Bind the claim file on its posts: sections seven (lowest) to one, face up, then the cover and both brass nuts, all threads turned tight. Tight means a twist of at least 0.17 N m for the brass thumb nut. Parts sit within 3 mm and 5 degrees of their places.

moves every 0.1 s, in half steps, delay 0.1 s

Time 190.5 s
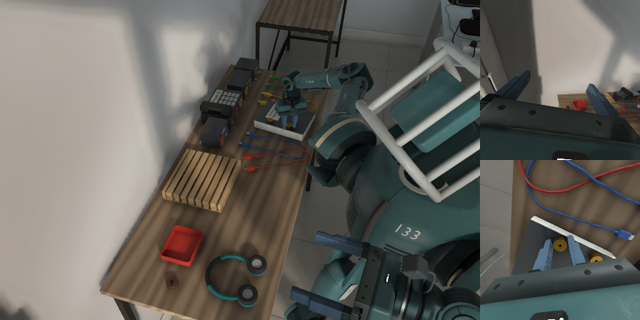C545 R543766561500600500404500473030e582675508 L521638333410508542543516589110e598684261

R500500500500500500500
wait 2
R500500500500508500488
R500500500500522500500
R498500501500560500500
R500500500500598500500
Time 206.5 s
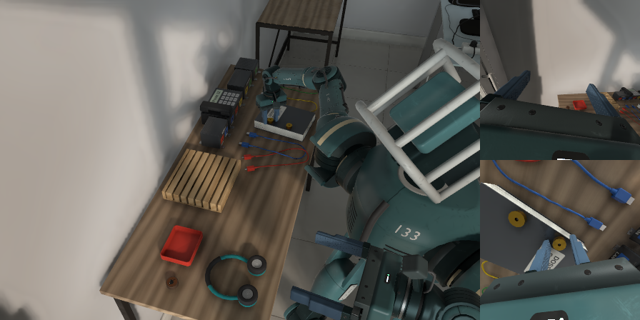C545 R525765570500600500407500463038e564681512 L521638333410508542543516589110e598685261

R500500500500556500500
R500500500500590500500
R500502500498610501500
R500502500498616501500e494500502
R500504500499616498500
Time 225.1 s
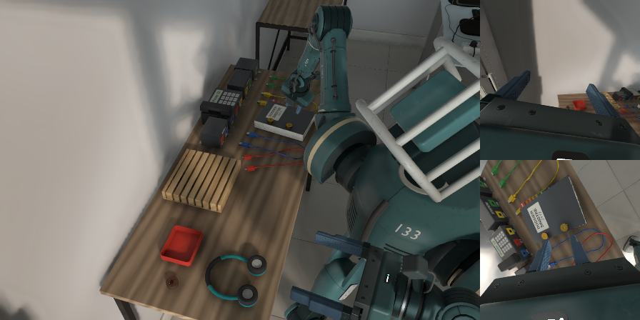C545 R544736554496591541577529442038e555622492 L521638333410508542543516589110e598684261

done
